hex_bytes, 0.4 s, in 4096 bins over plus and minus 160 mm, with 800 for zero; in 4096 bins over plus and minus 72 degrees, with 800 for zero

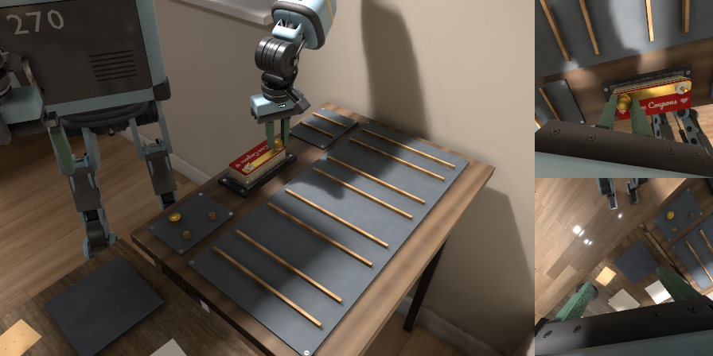R -358 372 461, 0 100 0, 95 0 32, 110. L 15 560 804, 0 100 0, -92 0 -39, 24. Base. Camera 627, -1 64 77, 100 2 0

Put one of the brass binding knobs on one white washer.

8008008008008008000008017F58027FE809BF3B1F800800800
